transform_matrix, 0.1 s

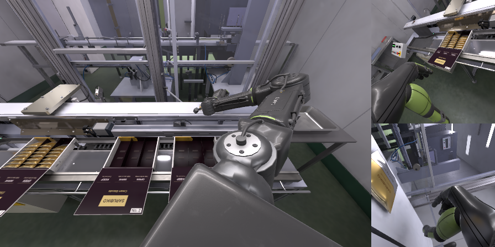R 225 -724 184, -39 -69 -61, 49 -72 49, 29, tips 15 17 124, 15 77 125, 7 43 74, -10 40 66, -22 39 60. L 450 252 360, 0 0 -100, -100 0 0, 96, tips 15 12 123, 21 -106 124, 4 -106 125, -13 -107 122, -28 -104 102. Base. Head -56 45. Camera 67 -69 622, 40 -58 -71, -83 -56 0
right matrix: 0.777 0.491 -0.394 0.225 0.108 -0.720 -0.685 -0.724 -0.620 0.490 -0.613 0.184; gripper: 0.029; thumb: 0.015 0.017 0.124; index: 0.015 0.077 0.125; middle: 0.007 0.043 0.074; ring: -0.010 0.040 0.066; little: -0.022 0.039 0.060
left matrix: -0.001 -1.000 -0.002 0.450 -1.000 0.001 0.000 0.252 0.000 0.002 -1.000 0.360; gripper: 0.096; thumb: 0.015 0.012 0.123; index: 0.021 -0.106 0.124; middle: 0.004 -0.106 0.125; ring: -0.013 -0.107 0.122; little: -0.028 -0.104 0.102
base: 0.000 0.000 0.000
head: -0.976 0.785

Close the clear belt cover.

right matrix: 0.775 0.498 -0.389 0.225 0.115 -0.717 -0.688 -0.724 -0.621 0.489 -0.613 0.184; thumb: 0.012 0.017 0.124; index: 0.015 0.078 0.125; little: -0.021 0.040 0.060
left matrix: -0.001 -1.000 -0.001 0.449 -1.000 0.001 0.000 0.252 0.000 0.001 -1.000 0.360
head: -0.973 0.785
